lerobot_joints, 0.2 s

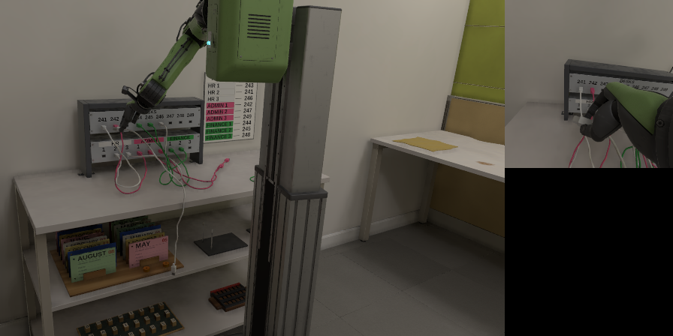R joints -53 80 119 -77 166, 304 -533 996, 44 -18 -88, -9 -98 16, 4, tips 17 33 124, 17 58 125, 7 45 63, -10 43 56. Torso joints 857. Base. Camera 418 1060 1352, -35 -89 -30, -94 35 7
{"j1.pos": -53.1, "j2.pos": 80.4, "j3.pos": 118.9, "j4.pos": -77.5, "j5.pos": 166.1, "grip.pos": 4, "thumb_x.pos": 16.5, "thumb_y.pos": 32.5, "thumb_z.pos": 123.8, "index_x.pos": 16.9, "index_y.pos": 57.9, "index_z.pos": 125.4, "middle_x.pos": 6.8, "middle_y.pos": 45.3, "middle_z.pos": 62.6, "ring_x.pos": -9.9, "ring_y.pos": 43.0, "ring_z.pos": 56.0, "t1.pos": 856.8, "forward.pos": 0.0, "left.pos": 0.0, "turn_left.pos": 0.0}

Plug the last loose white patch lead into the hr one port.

{"j1.pos": -54.2, "j2.pos": 81.5, "j3.pos": 119.1, "j4.pos": -77.4, "j5.pos": 167.7, "grip.pos": 0, "thumb_x.pos": 17.1, "thumb_y.pos": 47.6, "thumb_z.pos": 118.8, "index_x.pos": 18.9, "index_y.pos": 42.5, "index_z.pos": 119.3, "middle_x.pos": 6.6, "middle_y.pos": 45.3, "middle_z.pos": 62.5, "ring_x.pos": -9.9, "ring_y.pos": 42.9, "ring_z.pos": 56.1, "t1.pos": 856.8, "forward.pos": 56.1, "left.pos": -1.0, "turn_left.pos": -2.2}
